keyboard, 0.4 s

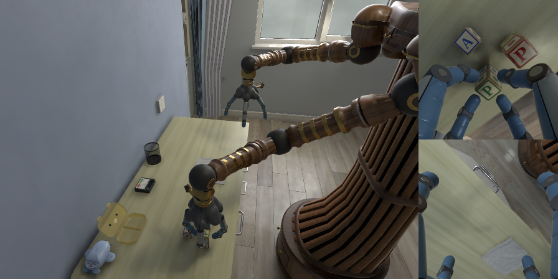R 191 649 1172, 0 100 0, -20 0 -98, 195, tips 0 -110 179, 109 0 179, 0 109 179, -109 0 179. L -29 780 514, 0 100 0, 20 0 98, 47, tips 0 33 179, 34 0 179, 0 -33 179, -33 0 179. Camera 1588, -1 57 82, 100 2 0

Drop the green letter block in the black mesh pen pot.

L> f6
